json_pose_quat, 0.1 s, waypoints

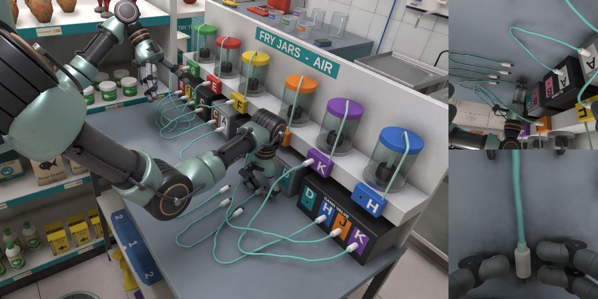R 597 -305 858, 9 2 -100, 7 100 2, 23, tips 0 -21 130, 12 19 131, -12 20 130. L 558 38 1069, 9 -66 -75, 99 14 0, 126, tips 0 75 146, 12 -74 146, -12 -74 147. Base. Camera -28 -668 1516, 63 51 -59, 67 -74 7
{"right": {"position": [0.597, -0.305, 0.858], "rotation": [0.044, 0.033, 0.998, 0.009], "gripper": 0.023, "thumb": [0.000, -0.021, 0.130], "index": [0.012, 0.019, 0.131], "middle": [-0.012, 0.020, 0.130]}, "left": {"position": [0.558, 0.038, 1.069], "rotation": [0.268, 0.614, 0.705, -0.234], "gripper": 0.126, "thumb": [0.000, 0.075, 0.146], "index": [0.012, -0.074, 0.146], "middle": [-0.012, -0.074, 0.147]}, "base": [0.000, 0.000, 0.000]}

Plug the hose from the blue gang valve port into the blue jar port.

{"right": {"position": [0.597, -0.305, 0.850], "thumb": [0.000, -0.022, 0.130], "index": [0.012, 0.020, 0.131], "middle": [-0.012, 0.020, 0.131]}, "left": {"position": [0.558, 0.037, 1.069], "rotation": [0.270, 0.613, 0.706, -0.233], "thumb": [0.000, 0.076, 0.146], "index": [0.012, -0.074, 0.147]}, "base": [0.000, 0.000, 0.001]}
